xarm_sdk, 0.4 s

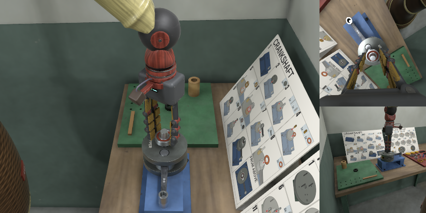R 582 -155 169, 0 0 -100, -60 80 0, 45. Camera 418 -713 743, 21 74 -64, 95 -31 -4
arm.set_servo_cartesian([582.3, -155.0, 169.5, 180.0, -0.1, -143.4])
arm.set_gripper_position(290)

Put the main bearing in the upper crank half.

arm.set_servo_cartesian([582.5, -155.0, 160.5, 180.0, -0.1, -143.4])
arm.set_gripper_position(228)
